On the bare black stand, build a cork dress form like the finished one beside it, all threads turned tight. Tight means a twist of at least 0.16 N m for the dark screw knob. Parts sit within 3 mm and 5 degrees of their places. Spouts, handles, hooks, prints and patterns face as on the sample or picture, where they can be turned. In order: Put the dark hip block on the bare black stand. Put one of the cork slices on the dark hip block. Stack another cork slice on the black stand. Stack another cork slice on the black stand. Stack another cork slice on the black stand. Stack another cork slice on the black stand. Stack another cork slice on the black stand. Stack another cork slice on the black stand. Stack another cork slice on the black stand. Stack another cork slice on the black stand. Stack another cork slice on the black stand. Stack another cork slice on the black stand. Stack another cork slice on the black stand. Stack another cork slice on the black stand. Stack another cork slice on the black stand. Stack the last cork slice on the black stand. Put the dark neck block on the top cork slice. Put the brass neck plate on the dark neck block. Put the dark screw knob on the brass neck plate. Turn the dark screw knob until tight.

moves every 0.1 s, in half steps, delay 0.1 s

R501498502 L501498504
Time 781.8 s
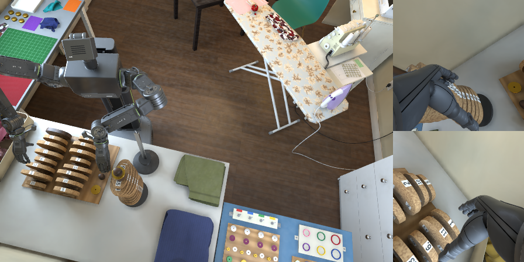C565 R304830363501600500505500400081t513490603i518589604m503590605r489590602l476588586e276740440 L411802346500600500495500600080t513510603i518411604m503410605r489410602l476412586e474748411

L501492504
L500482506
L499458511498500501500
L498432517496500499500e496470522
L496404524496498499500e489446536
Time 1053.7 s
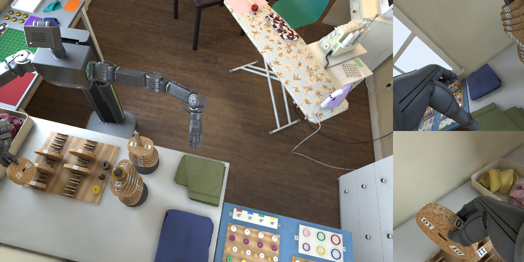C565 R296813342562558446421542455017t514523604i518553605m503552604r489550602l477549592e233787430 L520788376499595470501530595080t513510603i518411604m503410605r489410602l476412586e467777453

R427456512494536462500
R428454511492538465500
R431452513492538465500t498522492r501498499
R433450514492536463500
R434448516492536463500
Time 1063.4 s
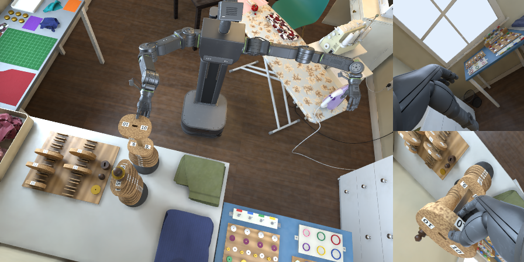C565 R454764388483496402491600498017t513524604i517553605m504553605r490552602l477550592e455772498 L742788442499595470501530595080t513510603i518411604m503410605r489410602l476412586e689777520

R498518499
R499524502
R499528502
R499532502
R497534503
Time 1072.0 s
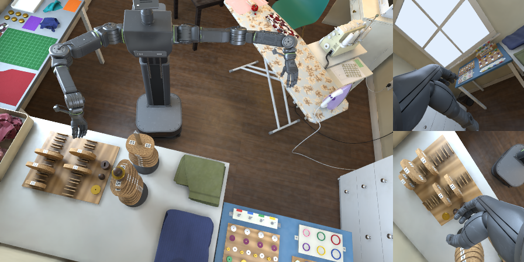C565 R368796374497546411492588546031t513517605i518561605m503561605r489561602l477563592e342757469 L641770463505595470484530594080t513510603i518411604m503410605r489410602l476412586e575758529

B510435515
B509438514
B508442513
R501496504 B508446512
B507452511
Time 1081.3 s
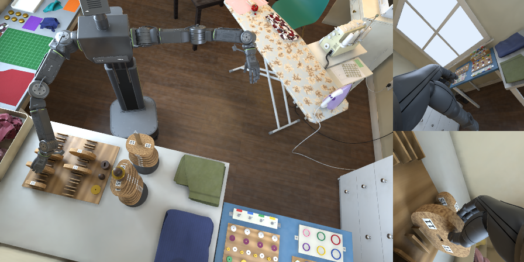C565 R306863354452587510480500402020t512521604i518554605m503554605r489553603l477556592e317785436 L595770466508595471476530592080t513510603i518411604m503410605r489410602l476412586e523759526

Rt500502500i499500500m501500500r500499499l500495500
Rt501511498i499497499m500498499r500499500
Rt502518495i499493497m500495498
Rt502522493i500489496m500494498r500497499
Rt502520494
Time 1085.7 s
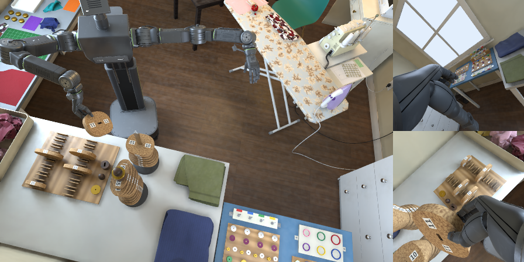C565 R393779398570559461431569480017t513522604i518552605m504552605r490551602l477548592e310729450 L595770466508595471476530592080t513510603i518411604m503410605r489410602l476412586e523759526

R582462548493536460500e552474494
R585466545496536462500
R588472540496536462500t499521493r500499500
R591476537494536462500
R592478535493536460500
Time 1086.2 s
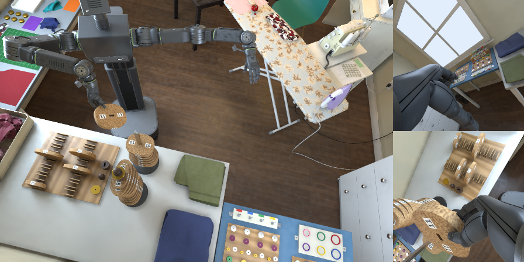C565 R410771406570539440447584492017t513522604i518552605m504552605r490551602l477548592e321723449 L595770466508595471476530592080t513510603i518411604m503410605r489410602l476412586e523758526

R594480532493538460500
R594482532493536460500
R594482532494536462500e610482507
R594482532492536463500e613484513
R596480532492536463500e617488518
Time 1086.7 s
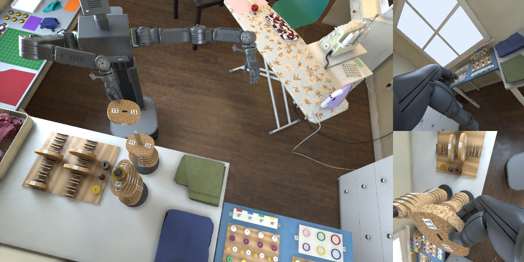C565 R429767412560519422469595499017t512522604i518552605m504552605r490552602l477548592e340719448 L596770466508595471476530592080t513510603i518411604m503410605r489410602l476412586e523759526

R594482532492536463500
R589484530494534464500t501520493r500497499e609514512
R578484526493530467500e595526505
R559488519495522474500e572532499
R539490514497516482500e551528496
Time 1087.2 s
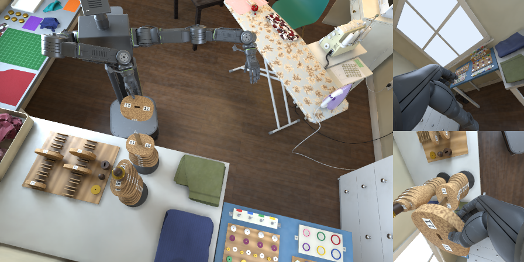C565 R449763417540501408495600499017t512522604i518552605m504552605r490552602l477548592e365720451 L596770466508595471476530592080t513510603i518411604m503410605r489410602l476412586e523759526

Re530520496
R506496507498504494500
hold
hold
hold
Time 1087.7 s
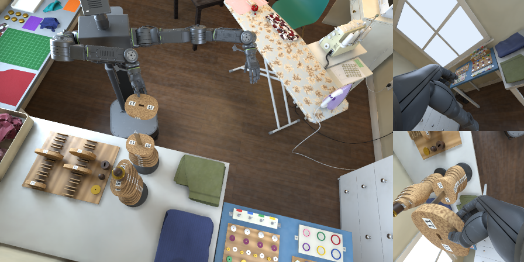C565 R453762418535498406501600498017t512522604i518552605m504552605r490552602l477548592e368722450 L596770466508595471476530592080t513510603i518411604m503410605r489410602l476412586e523759526

hold
R493500481
R487502460498498501500e489524476
R481504431496498501500e479538462
R478508411e475540461
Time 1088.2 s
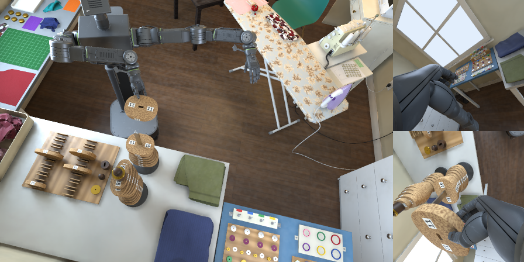C565 R452762413536498407500600498017t512522604i518552605m504552605r490552602l477548592e366725447 L596770466508595471476530592080t513510603i518411604m503410605r489410602l476412586e523759526

R475508399496498501500e476528471
R475508399496496501500e477522477
R478506413
R481506429
R484506448
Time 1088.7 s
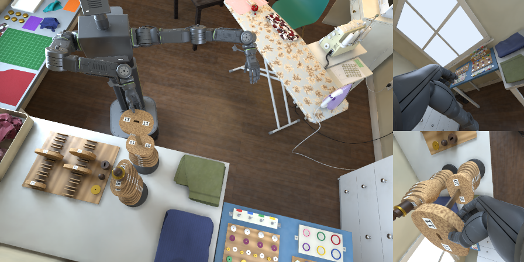C565 R449764395537496407500600496017t512522604i518552605m504552605r490552602l477548592e362729443 L596770466508595471476530592080t513510603i518411604m503410605r489410602l476412586e523759526

R489508466e496524486
R493512481e501522487
R494516493
R496520499
R497526503
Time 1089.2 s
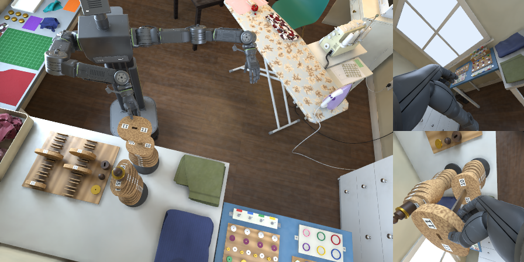C565 R447766389538496407500600496017t512522604i518552605m504552605r490552602l477548592e360733440 L596770466508595471476530592080t513510603i518411604m503410605r489410602l476412586e523759526

R497530503
R497534503
R497536503
R497538503
R497534503
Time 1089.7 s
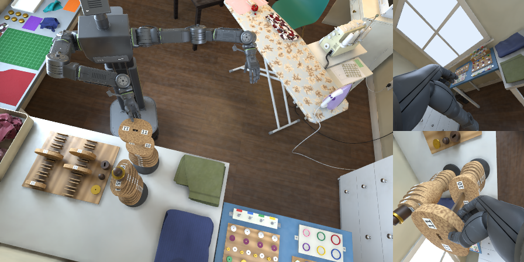C565 R447773389538496407500600496017t512522604i518552605m504552605r490552602l477548592e361735439 L596770466508595471476530592080t513510603i518411604m503410605r489410602l476412586e524759526

R497528503
hold
hold
hold
hold
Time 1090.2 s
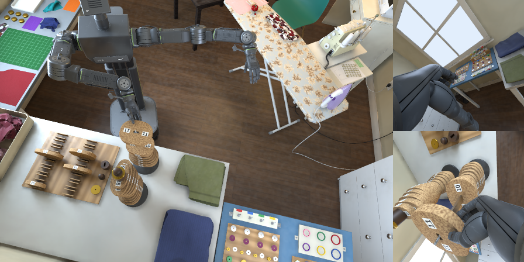C565 R447778389538496407500600496017t512522604i518552605m504552605r490552602l477548592e361738438 L596770466508595471476530592080t513510603i518411604m503410605r489410602l476412586e524759526

hold
R496510501
R496524501
R496554501
R497578503
R497600503t502520494r500497499e522550488
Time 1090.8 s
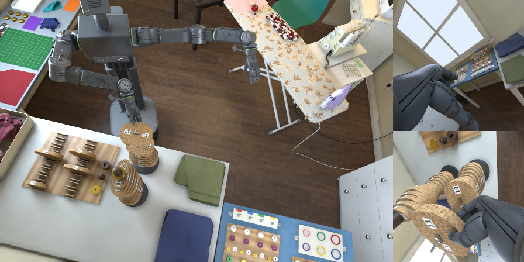C565 R447785389537496407500600496017t512522604i518552605m504552605r490552602l477548592e362742436 L596770466508595471476530592080t513510603i518411604m503410605r489410602l476412586e524759526

R499606502e519566485
R499592502e512570484
R497570503e508566485
R497542503e506542492
R495524504501500502500t500516495i499491497m500495498r500498499
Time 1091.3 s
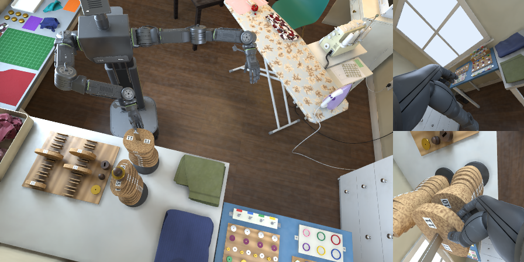C565 R447801389537496407500600496017t513522604i518552605m504552605r489551602l477548592e364752434 L596770466508595471476530592080t513510603i518411604m503410605r489410602l476412586e523759526

R497510503510500506500t500505499i500497499m500498500r500499500
R497502503521500509500t500499500i500501500m500501500r500501500l500501500
R496494501530502512500t500499500i500501500r500502500l500502500
R496490501537502515500t500499500i500502500m500502500r500503500l500503500
R497488503539502514500t500498500i500502500m500503500r500503500l500503500
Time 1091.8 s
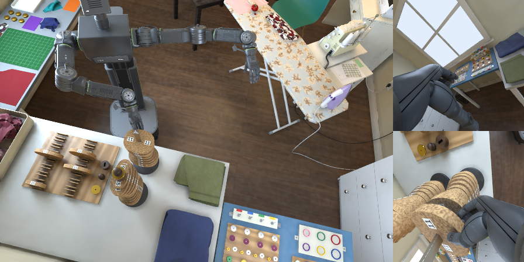C565 R447803389537508407495600507021t513520605i518553605m503553605r489553602l477549592e364753434 L596770466508595471476530592080t513510603i518411604m503410605r489410602l476412586e523759526

R497490505541500514500t500495500i500507500m500507500r500507500l500507500
R496498509539500514500t500497500m500507500r500507500l500509500e512522499
R495510514537500515500l500508500
R492526517530500512500m500502500l500507499
R489536522524500510500t500501500
